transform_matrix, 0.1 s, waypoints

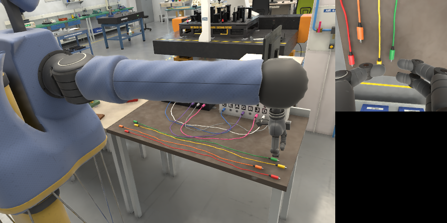R 623 -735 58, 1 -12 -99, 100 7 0, 21, tips 0 -23 158, 15 21 160, -15 21 160. Base. Camera -346 -898 779, 70 55 -47, 57 -81 -10
matrix: -0.072 0.997 0.013 0.623 0.990 0.073 -0.117 -0.735 -0.117 0.005 -0.993 0.058; gripper: 0.021; thumb: 0.000 -0.023 0.158; index: 0.015 0.021 0.160; middle: -0.015 0.021 0.160
base: 0.000 0.000 0.000

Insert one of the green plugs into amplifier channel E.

matrix: -0.074 0.997 0.013 0.623 0.990 0.075 -0.117 -0.722 -0.118 0.004 -0.993 0.034; gripper: 0.016; thumb: 0.000 -0.020 0.158; index: 0.015 0.019 0.160; middle: -0.015 0.019 0.159
